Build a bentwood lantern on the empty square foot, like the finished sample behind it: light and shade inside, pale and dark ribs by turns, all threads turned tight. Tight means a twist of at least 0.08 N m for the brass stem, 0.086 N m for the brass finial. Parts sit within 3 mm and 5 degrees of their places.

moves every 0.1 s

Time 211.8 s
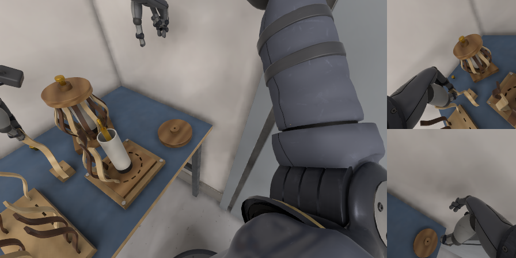C547 R470546388500600500554500584072t515503625i524590626m507590625r490540566l479539559e531506336 L398575318494600506565508424000t515462624i516448626m506455563r490457556l478458551e379521221

L517504532500473500500e527490556
L516504532500473500500e531494555
L516504531500474501500e534498553
L517504529500474501500e537502550
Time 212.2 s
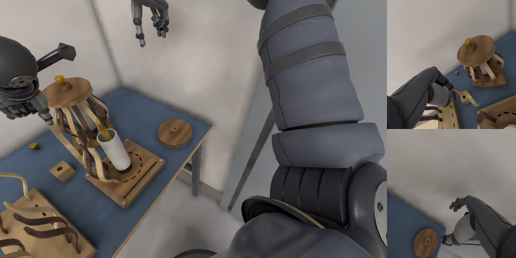C547 R470547388500600500554500584072t515503625i524590626m507590625r490540566l479539559e531506336 L405577332492600503589508456000t515462624i516448626m506455563r490457556l478458551e392518245

L520504523501477500500e535505542
L524505514501483500500e529505531
L524506505500490500500e521503520
L521505498500496500500
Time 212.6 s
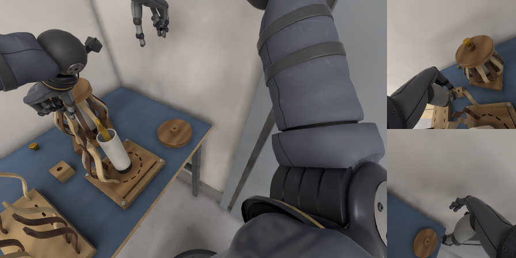C547 R470547388500600500554500584072t515503625i524590626m507590625r490540566l479539559e530506335 L414578337492600502597509476000t515462624i516448626m506455563r490457556l478458551e405520259

L516504495
L512503495
L507502497
L503501499
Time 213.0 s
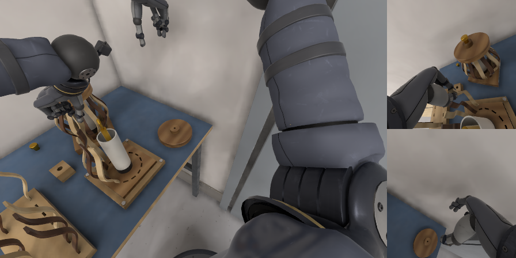C547 R470546388500600500554500584072t515503625i524590626m507590625r490540566l479539559e530506336 L420580335492600502597509477000t515462624i516448626m506455563r490457556l478458551e407520260

hold
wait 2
Lt505480492
hold
hold
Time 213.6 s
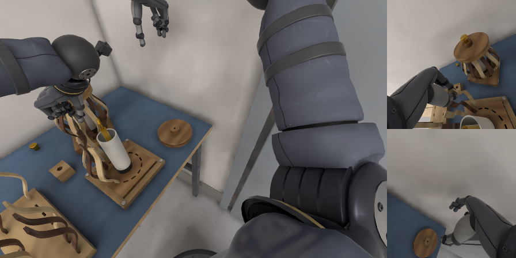C547 R470546388500600500554500584072t515503625i524590626m507590625r490540566l479539559e530506336 L420580335492600502597508477000t515462624i516448626m506455563r490457556l478458551e407520260

L503501499500499500500
L507503498
L508504498500499500500
L506503499
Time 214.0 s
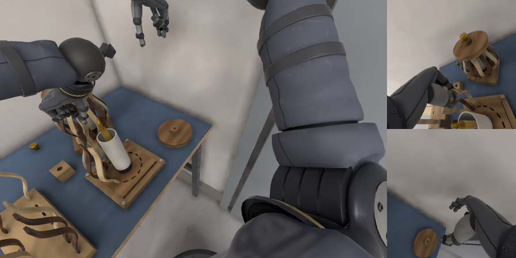C547 R470546388500600500554500584072t515503625i524590626m507590625r490540566l479539559e530506336 L422581335492600502597509478000t515462624i516448626m506455563r490457556l478458551e407520261

L503503499500499500500
L501504499
L500505500
L500505500
